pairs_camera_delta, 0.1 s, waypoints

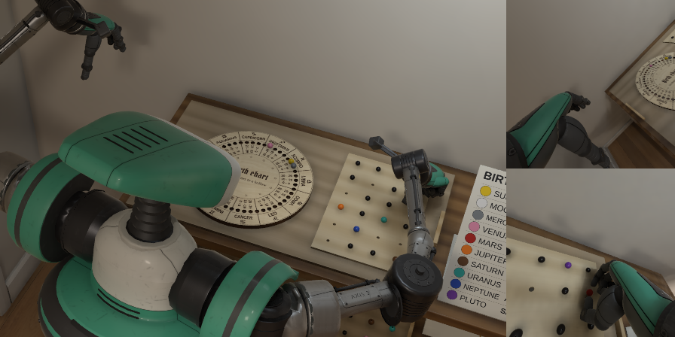R 374 66 1907, -6 69 72, 71 -48 52, 11, tips 17 28 107, 17 66 108, 6 43 74, -10 40 66, -21 39 60. L -320 -232 1768, -6 69 72, -53 59 -61, 96, tips 15 12 123, 21 -106 124, 4 -106 125, -13 -107 122, -28 -104 102. Base. Camera 1414, 5 -69 -72

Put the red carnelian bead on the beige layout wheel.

R: position x=-1 y=+3 z=+3 rotation rx=+0.1 ry=+0.0 rz=+0.0 grip=-5 thumb thumb_x=+0 thumb_y=+4 thumb_z=+0 index index_x=+0 index_y=-5 index_z=+0 middle middle_x=+0 middle_y=+0 middle_z=+0 ring ring_x=+0 ring_y=+1 ring_z=-1 little little_x=+0 little_y=+0 little_z=+0 | L: position x=-1 y=+0 z=+0 rotation rx=-0.2 ry=+0.1 rz=-0.3 | base forward=+0 left=+0 turn_left=+0.0
